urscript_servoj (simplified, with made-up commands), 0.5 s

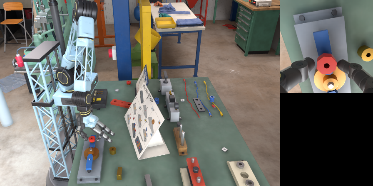R joints 20 24 -44 138 43 29 -98, 299 -364 97, 6 0 -100, 100 -3 6, 43, tips 0 -35 176, 30 122 159, 0 32 179, -30 124 157. Torso joints 557. Base. Camera 765 -1430 1103, -13 84 -53, 99 14 -2
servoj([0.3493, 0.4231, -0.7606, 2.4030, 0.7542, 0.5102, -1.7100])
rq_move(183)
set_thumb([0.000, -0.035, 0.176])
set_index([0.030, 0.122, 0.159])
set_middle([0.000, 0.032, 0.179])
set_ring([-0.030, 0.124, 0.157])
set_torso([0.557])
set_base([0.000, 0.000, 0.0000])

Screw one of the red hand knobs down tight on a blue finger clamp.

servoj([0.4881, 0.3988, -0.6114, 2.3762, 0.6065, 0.5187, -2.2496])
rq_move(221)
set_thumb([0.000, -0.022, 0.173])
set_index([0.030, 0.119, 0.161])
set_middle([0.000, 0.013, 0.173])
set_ring([-0.030, 0.119, 0.162])
set_base([0.000, 0.000, -0.0004])
